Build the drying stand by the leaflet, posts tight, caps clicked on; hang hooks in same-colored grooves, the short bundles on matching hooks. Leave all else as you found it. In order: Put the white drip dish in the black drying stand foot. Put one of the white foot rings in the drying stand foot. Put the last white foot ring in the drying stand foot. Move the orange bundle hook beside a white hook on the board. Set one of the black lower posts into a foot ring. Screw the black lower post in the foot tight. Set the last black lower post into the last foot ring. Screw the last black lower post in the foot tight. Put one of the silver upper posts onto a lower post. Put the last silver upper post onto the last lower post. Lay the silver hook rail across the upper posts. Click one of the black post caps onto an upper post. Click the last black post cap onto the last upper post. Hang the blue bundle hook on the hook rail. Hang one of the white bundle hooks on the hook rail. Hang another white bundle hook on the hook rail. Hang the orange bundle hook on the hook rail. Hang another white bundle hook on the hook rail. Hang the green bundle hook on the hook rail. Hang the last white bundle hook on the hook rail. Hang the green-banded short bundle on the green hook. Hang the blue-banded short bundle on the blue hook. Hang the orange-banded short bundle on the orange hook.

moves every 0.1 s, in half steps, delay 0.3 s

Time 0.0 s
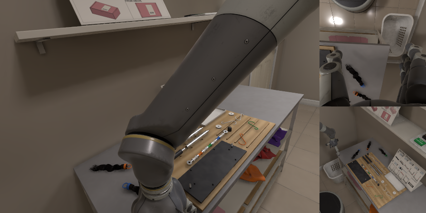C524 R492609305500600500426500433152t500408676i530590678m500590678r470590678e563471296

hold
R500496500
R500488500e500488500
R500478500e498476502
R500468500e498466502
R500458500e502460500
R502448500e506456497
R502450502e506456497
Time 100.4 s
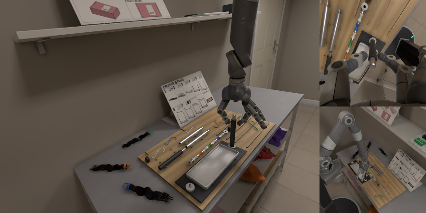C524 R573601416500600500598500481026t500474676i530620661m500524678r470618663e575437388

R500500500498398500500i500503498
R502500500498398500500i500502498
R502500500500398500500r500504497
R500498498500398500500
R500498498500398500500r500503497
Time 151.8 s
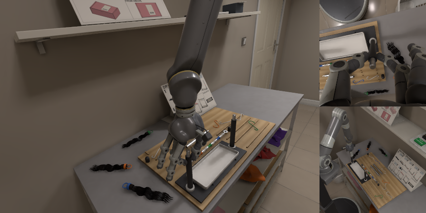C524 R513601363500600500402500482016t500479675i530595677m500519678r470598675e555442365

R502500502502602500500
R502500502500602500500
R502500502500602500500
R502500502500602500500
R502500500500602500500
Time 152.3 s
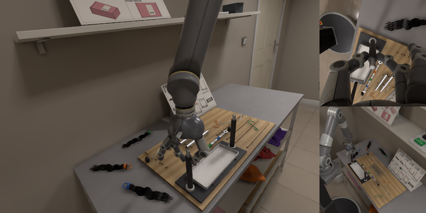C524 R513601363500600500432500573016t500479675i530595677m500518678r470598675e552442354

R502500500500602500500
R502500500500600498500e493504465
R502500500502600498500
R502500500502602500500
R502500500502602500500
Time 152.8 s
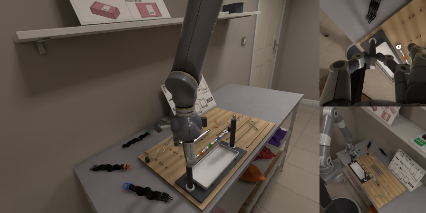C524 R513601363501600500514500599016t500479675i530595677m500518678r470598675e550442345

R502500500500600500500
R500500500500600500500
R500500500502602500500
R500500500502602500500e494514451
R500500500502600500500
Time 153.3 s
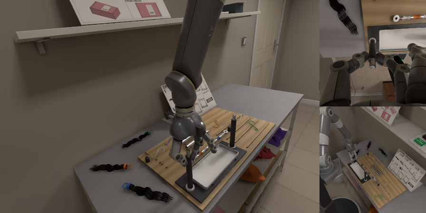C524 R513601363501600500595500533016t500479675i530595677m500518678r470598675e548445332

R500500500500600500500
R500500500500598500500
R498498500500566500500
R498498500502524500500
hold
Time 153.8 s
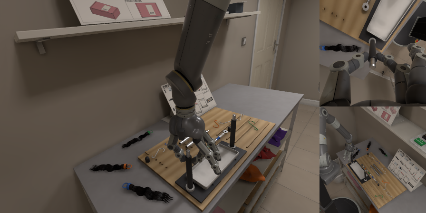C524 R514601363500600500585500448016t500479675i530595677m500518678r470598675e546450318

R500500500500498500500
hold
Rt500509497m500485495r500499500
Rt500504499m500494498
R498498500500498500500t500499500m500501500r500501500
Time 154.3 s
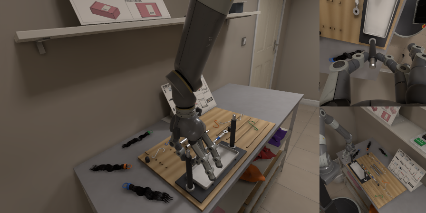C524 R514601363500600500579500439016t500479675i530595677m500518678r470598675e546451316

R500500500500494500500t500498500m500502500r500501500
R500500500500488500500t500497500m500502500
R500500500500472500500t500496500m500502500
R500500500500454500500t500497500
R500500502500430500500t500499500i500505497m500502500r500505497
R502500502500408500500i500517491r500514491
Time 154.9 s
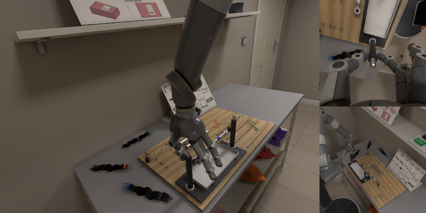C524 R513601363500600500586500448022t500476676i530595677m500522678r470598675e546450318

R502498500498400500500t500499500i500519489r500516490
R500498500498398500500i500518489r500516489
R500500500500396500500i500511491r500514490
R500500500500396500500i500510491r500510492e509486554
R500500500498398500500i500507494r500506495
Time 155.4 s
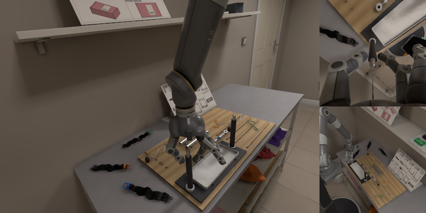C524 R513601363501600500598499521026t500474676i530611668m500523678r470611667e547445330

R500498502498398500500i500506495r500502498
R502500500498398500500i500503498r500504496
R500500498500398500500
R500500500500398500500
R500500500498398500500r500503497
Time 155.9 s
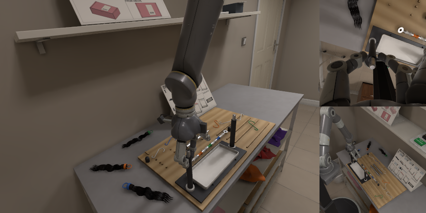C524 R513601363500600500524500597027t500474676i530625657m500523678r470621660e550442343

R500500500498398500500
R500498502500398500500
R502498500500398500500
R502500500498398498500r500503497
R500502500498398498500
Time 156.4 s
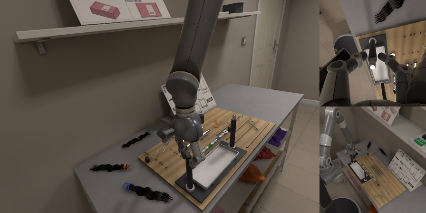C524 R513601363500600500431500572027t500474676i530625657m500523678r470621661e552442353

R500500502500398500500
R500500500500398500500r500503497
R500500500500398500500
R500500500498398500500r500503497
R502500500498398500500r500503497
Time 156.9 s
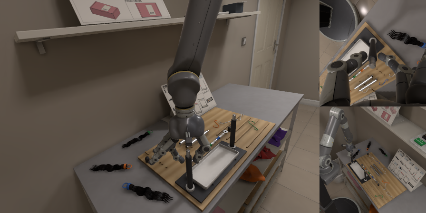C524 R513601363500600500402501480027t500474676i530625657m500523678r470619662e554442363

R500500502500398500500r500503497
R500500500500398500500r500503497
R500500500500398500500
R500500500500398500500r500505496
R500500500500398500500r500506495
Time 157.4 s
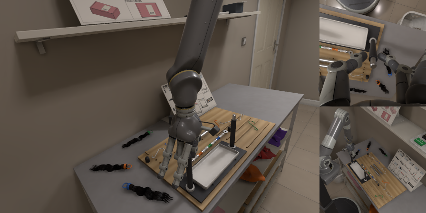C524 R513601363500600500464500407027t500474676i530625657m500523678r470616664e557444374

R500500500500396500500
R500500500498396500500r500505496
R500500500500398500500r500505496
R500500500500400500500r500505496
R500500500500402500500r500503497
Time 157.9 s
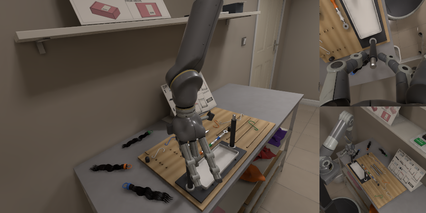C524 R513601363500600500552500414027t500474676i530625657m500523678r470619662e561448384

R500500500500432500500
R502500500500474500500
R500500500500496500500
hold
Rt500501500m500497500
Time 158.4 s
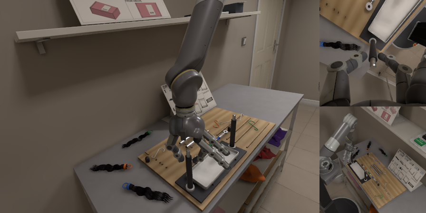C524 R513601363500600500598500478027t500474676i530625657m500523678r470624657e562450389

Rt500505500m500494500
hold
Rt500505500m500498499
Rt500505500
Rt500502499m500494498
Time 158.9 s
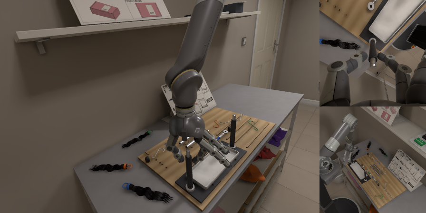C524 R513601363500600500598500478022t500476676i530625657m500521679r470624657e562450389

Rt500505498i500497503m500486496r500495504
Rt500509496i500493506m500479493r500493506
Rt500510496i500492507m500480492r500493506
Rt500511496i500492506r500492506
Ri500492506r500492506
R500498500500508500500i500492506r500492506
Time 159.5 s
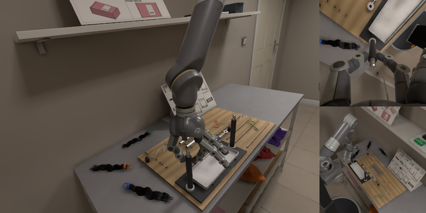C524 R513601363500600500597500478016t500479675i530618663m500518678r470618663e562450389

R500500500500518500500i500492505r500492505
R500500500500534500500i500493505r500492505
R500498500500554500500i500496502m500481493r500492505
R498500500500576500500i500496502r500492505e494492485
R498500500500592500500i500500499
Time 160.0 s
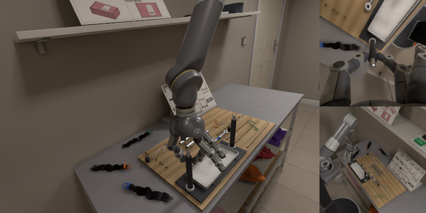C524 R514601363500600500591500458016t500479676i530607671m500518678r470606671e562450388

R500498500500600500500
R500500500502604500500
R498500502502604500500
R500500502500602500500
R500500502500602500500
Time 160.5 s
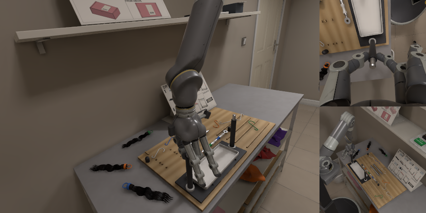C524 R514601363500600500522500402016t500479675i530601674m500518678r470599675e559447381

R500500502500602500500
R500500502502602500500
R500500502502602500500
R500500502500602500500
R500500502500602500500
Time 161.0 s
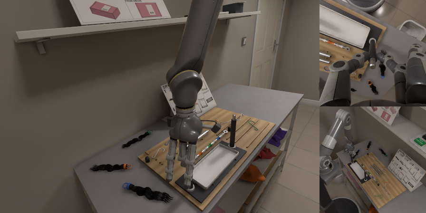C524 R513601363500600500430500429016t500479675i530601674m500518678r470599675e556444371

R500500502500602498500
R500500502500602498500
R502500502502602500500
R502500502502602500500
R502500502500602500500
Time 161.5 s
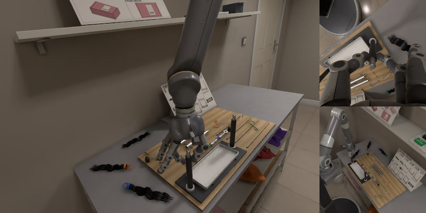C524 R513601363501600500402501520016t500479676i530601674m500518678r470599675e554442361

R502500502500602500500
R502500502500602500500
R502500500500602500500
R502500500500600500500
R502500500500600498500e493504465
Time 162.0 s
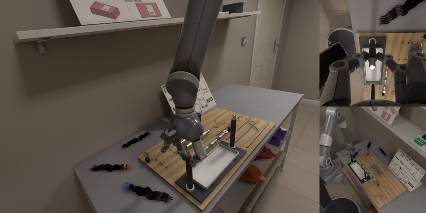C524 R513601363500600500464500593016t500478676i530601674m500518678r470599675e551442351

R502500500500602498500
R502500500502602500500
R502500500502600500500
R500500500502600500500
R500500500500602500500
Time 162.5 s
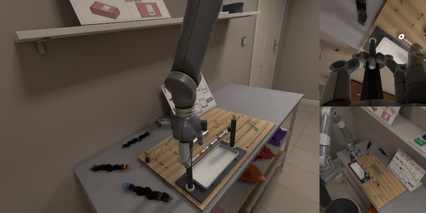C524 R513601363500600500558500581016t500478676i530601674m500518678r470599675e549443341

R500500500500602500500
R500500500502602500500e492514453
R500500500502602500500
R500500500500602500500
R500500500500600500500
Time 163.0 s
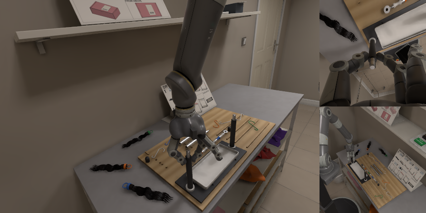C524 R514602363500600500600500495016t500478676i530601674m500518678r470599675e547446328

R498500500502570500500
R498500500502528500500
hold
hold
Rt500507498i500504497m500488496
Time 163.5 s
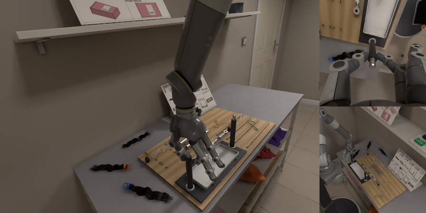C524 R514602363500600500578500438016t500478676i530601674m500518678r470599675e545451317

R498502502500496500500t500502499i500501499m500497499
R500506502500486500500t500499500i500501500m500501500
R500512500500472500500t500497500m500502500
R500526500500446500500t500496500m500503500
R500540500500422500500t500494500i500505497m500505499r500503498
R500548502500410500500t500496500i500513491r500514491
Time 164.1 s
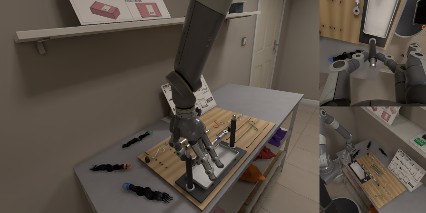C524 R513602363500600500582500443019t500478676i530599676m500520679r470599675e545451318

R500550500498406500500t500498500i500516489r500519487
R500544498498418500500i500511492m500501500r500519487
R500536500500438502500i500511492r500513490
R500524500500468502500i500508493r500508494
R502514500i500508493
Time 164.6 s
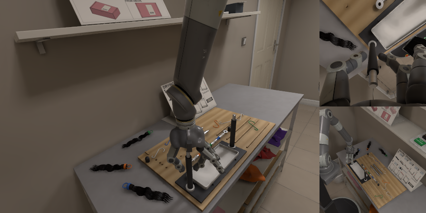C524 R513615363501600500597499524029t500473676i530615665m500525678r470616664e540456333

R502506500500500500500r500503498
R500502500
R500500500
Rr500501499
Rt500504500m500496500
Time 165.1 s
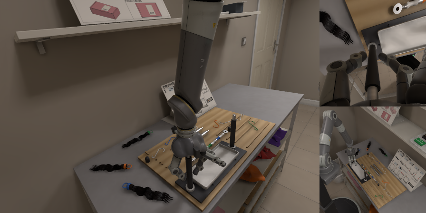C524 R513619363501600500593499538029t500473676i530624657m500525678r470624658e538458337

R500504500t500505500m500495500r500502498
R500506500m500495500
R500508500t500505500m500495500
R500510500t500505500m500495500
R500510500t500501500m500499500
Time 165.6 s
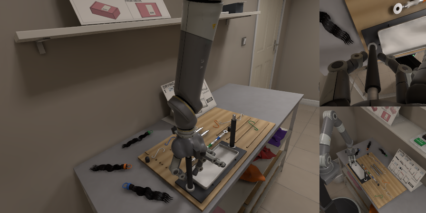C524 R513620363501600500593499537021t500476676i530624657m500521678r470623659e538458338

R502514500t500507497i500497503m500488495r500501499
R502516500t500514494i500493506m500477489r500497502
R502518500t500520491m500469485r500493505
Ri500492506r500492506
R500520500498502500500t500520492i500492506r500495504
